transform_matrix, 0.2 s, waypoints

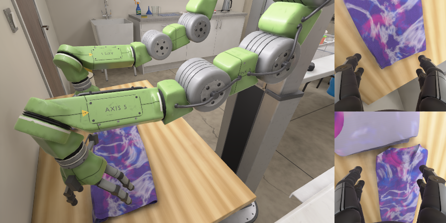R 554 -119 73, -18 0 -98, -98 2 18, 126, tips 19 -71 147, 18 73 146, -18 73 146, -18 -73 147. L 560 220 72, -18 1 -98, -91 38 17, 126, tips 18 71 147, 18 -73 146, -18 -73 146, -18 73 146. Base. Camera 493 528 518, -27 -78 -57, -95 32 1
right matrix: -0.023 -0.983 -0.183 0.554 -1.000 0.023 0.003 -0.119 0.001 0.183 -0.983 0.073; gripper: 0.126; thumb: 0.019 -0.071 0.147; index: 0.018 0.073 0.146; middle: -0.018 0.073 0.146; ring: -0.018 -0.073 0.147
left matrix: -0.376 -0.908 -0.184 0.560 -0.924 0.382 0.005 0.220 0.065 0.172 -0.983 0.072; gripper: 0.126; thumb: 0.018 0.071 0.147; index: 0.018 -0.073 0.146; middle: -0.018 -0.073 0.146; ring: -0.018 0.073 0.146
base: 0.000 0.000 0.000

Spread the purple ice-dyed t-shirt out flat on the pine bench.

right matrix: -0.023 -0.984 -0.176 0.550 -1.000 0.023 0.000 -0.118 0.004 0.176 -0.984 0.072; thumb: 0.019 -0.075 0.147; index: 0.018 0.074 0.146; middle: -0.018 0.074 0.146; ring: -0.018 -0.074 0.147
left matrix: -0.502 -0.847 -0.173 0.557 -0.861 0.508 0.008 0.219 0.081 0.154 -0.985 0.073; thumb: 0.018 0.075 0.147; index: 0.018 -0.074 0.146; middle: -0.018 -0.074 0.146; ring: -0.018 0.074 0.146
